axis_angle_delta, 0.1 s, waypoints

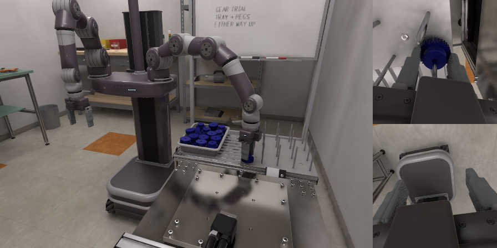R 333 -106 131, 0 0 -100, 0 -100 0, 94. L 229 657 35, 0 0 -100, 94 -34 0, 44. Base. Camera 1087 691 524, -87 -31 -39, -33 94 -2

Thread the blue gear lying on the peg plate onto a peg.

right position: 0.0 0.0 0.0; rotation: 0.84 -0.54 -0.01 0.1
left position: 0.0 0.0 -0.3; rotation: 0.62 0.22 -0.75 0.6; gripper: 4.2
base: 0.0 0.0 0.0
